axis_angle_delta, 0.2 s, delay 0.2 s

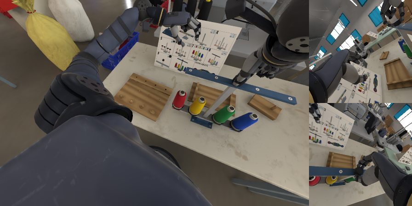R 438 19 311, 2 1 -100, 100 -9 2, 24, tips 15 27 124, 24 65 125, 6 65 125, -10 42 56, -22 42 51. L 546 269 278, 36 -49 -79, -45 65 -61, 44, tips 15 -17 125, 24 -77 125, 6 -76 125, -10 -40 66, -22 -39 60. Base. Head 44 60. Camera 98 46 559, 36 35 -87, 70 -72 0

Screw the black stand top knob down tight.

right position: 0.0 0.0 0.1; rotation: -0.03 0.01 1.00 2.4; gripper: 2.8; thumb: 0.0 -0.3 0.0; index: 0.0 0.4 0.0; middle: 0.0 0.3 0.0; ring: 0.0 0.0 0.0; little: 0.1 -0.1 0.0
left position: 0.0 0.0 0.0; gripper: 4.4; thumb: 0.0 0.0 0.0; index: 0.0 0.0 0.0; ring: 0.0 0.0 0.0; little: 0.0 0.0 0.0
base: 0.0 0.0 0.0
head: -0.1 -0.1
